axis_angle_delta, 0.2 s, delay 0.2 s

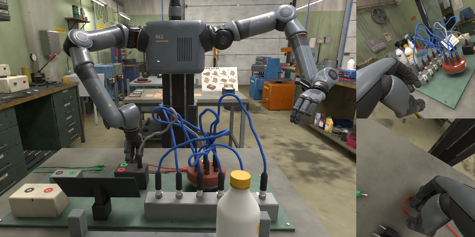R 390 -170 21, 35 -9 -93, -92 15 -36, 20, tips 17 28 123, 25 64 124, 6 64 124, -13 40 67. L 420 470 222, 17 -39 -90, -82 45 -35, 24, tips 16 -27 124, 25 -67 125, 6 -67 125, -13 -41 66. Base. Camera 1281 106 473, -96 -8 -28, -8 100 -1

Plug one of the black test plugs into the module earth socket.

right position: -0.3 -0.5 0.9; rotation: -0.07 1.00 -0.05 9.2; gripper: 2.2; thumb: 0.0 0.0 0.0; index: 0.0 0.3 0.1; middle: 0.0 0.2 0.1; ring: 0.0 0.0 0.0
left position: 0.0 0.0 0.0; gripper: 2.4; thumb: 0.0 0.0 0.0; index: 0.0 0.0 0.0; middle: 0.0 0.1 0.0; ring: 0.0 0.0 -0.1
base: 0.0 0.0 0.0
